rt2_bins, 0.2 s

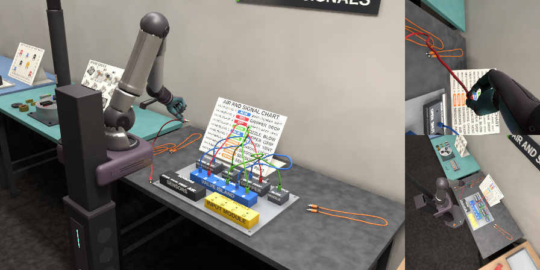R 479 93 1050, 37 -44 -82, 76 65 -1, 1, tips 15 36 124, 16 59 125, 7 45 63, -10 44 55, -22 42 51. Base. Camera -746 -1130 1726, 68 61 -40, 67 -74 2

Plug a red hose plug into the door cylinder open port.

0 138 109 122 130 130 156 255 128 128 128 128 128 128 128 128 128 128 128 128 128 128 128 128 128 128
